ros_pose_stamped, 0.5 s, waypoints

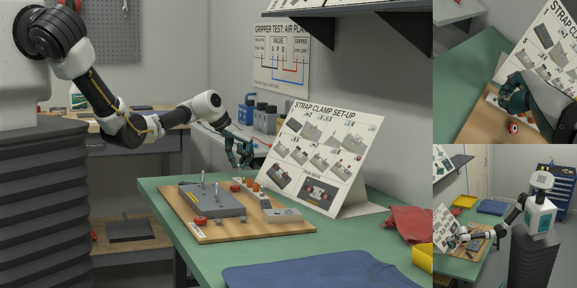R 628 -239 76, 0 0 -100, 82 -57 0, 6, tips 15 36 124, 24 56 126, 6 58 125, -10 41 57, -21 40 52. Base. Camera -791 -1254 481, 77 60 -19, 61 -79 0
pose: {position: {x: 0.6276, y: -0.2388, z: 0.0761}, orientation: {x: -0.885, y: -0.465, z: -0.001, w: 0.000}}
gripper: {position: 0.0064}
thumb: {thumb_x: 0.0154, thumb_y: 0.0358, thumb_z: 0.1241}
index: {index_x: 0.0239, index_y: 0.0565, index_z: 0.1256}
middle: {middle_x: 0.0057, middle_y: 0.0580, middle_z: 0.1253}
ring: {ring_x: -0.0097, ring_y: 0.0407, ring_z: 0.0575}
little: {little_x: -0.0215, little_y: 0.0400, little_z: 0.0523}
base: {forward: 0.0000, left: 0.0000, turn_left: 0.000}

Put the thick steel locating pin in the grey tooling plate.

pose: {position: {x: 0.5416, y: -0.2573, z: 0.1062}, orientation: {x: -0.852, y: -0.523, z: 0.000, w: 0.000}}
gripper: {position: 0.0000}
thumb: {thumb_x: 0.0168, thumb_y: 0.0461, thumb_z: 0.1209}
index: {index_x: 0.0231, index_y: 0.0507, index_z: 0.1237}
middle: {middle_x: 0.0060, middle_y: 0.0529, middle_z: 0.1230}
ring: {ring_x: -0.0097, ring_y: 0.0418, ring_z: 0.0563}
little: {little_x: -0.0214, little_y: 0.0409, little_z: 0.0515}
